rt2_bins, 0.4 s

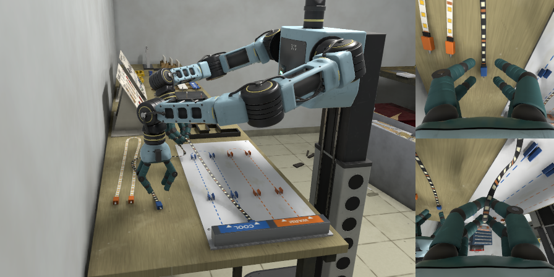R 467 -75 110, -25 43 -87, -87 -50 0, 0, tips 19 -1 131, 19 7 133, -19 4 132, -19 -5 132. L 569 151 54, -1 0 -100, -99 -14 1, 31, tips 19 24 131, 19 -23 131, -19 -24 131, -19 24 131. Base. Camera 620 1126 542, -19 -92 -33, -98 20 1

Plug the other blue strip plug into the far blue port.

0 128 128 128 128 128 128 255 128 128 128 128 128 128 128 128 128 128 128 128 128 129 123 128 126 130 183 128 128 128 128 128 128 128 128 128 128 128 128 128 128 128
